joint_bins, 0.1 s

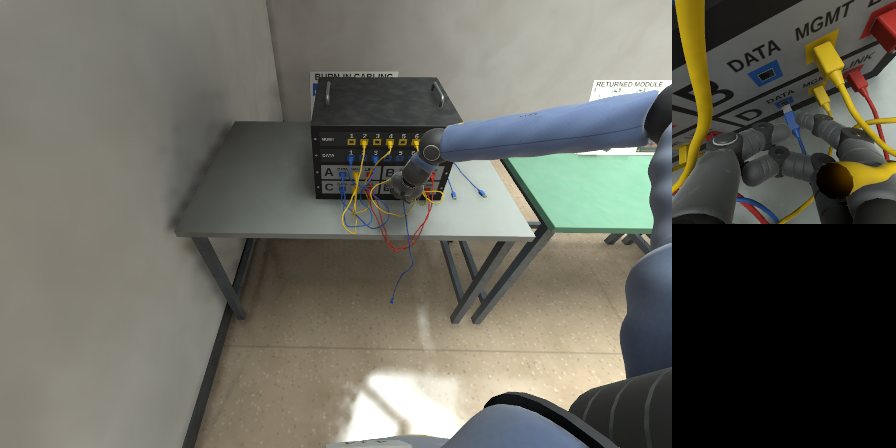R joints 95 55 -120 102 -44 -33 -98, 876 -449 869, 56 -16 -82, -60 -76 -26, 0, tips 0 -2 167, 15 24 178, -15 -25 119. Torso joints 756. Base. Head -14 46. Camera 135 -27 1572, 67 -16 -73, -24 -97 0

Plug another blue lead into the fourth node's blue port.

128 128 128 127 128 128 128 0 128 128 128 128 128 128 128 128 128 128 128 128 128 128 128
